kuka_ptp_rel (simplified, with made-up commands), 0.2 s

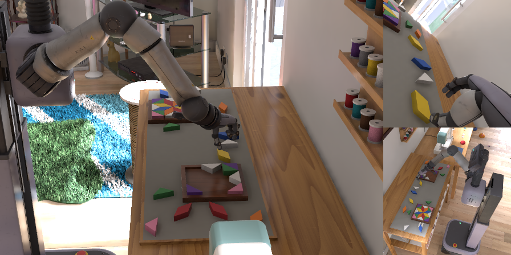R joints 132 13 -7 97 -92 37 46, 567 -162 73, 18 15 -97, 72 65 23, 42, tips 13 12 105, 20 66 105, 5 66 105, -8 34 55. Torso joints 715. Base. Camera 407 -1634 839, 4 90 -44, 100 -5 -1

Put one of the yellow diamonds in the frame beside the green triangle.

PTP_REL {A1 0.65, A2 -5.74, A3 5.69, A4 1.10, A5 7.12, A6 -8.15, A7 1.46}
GRIP(42.0)
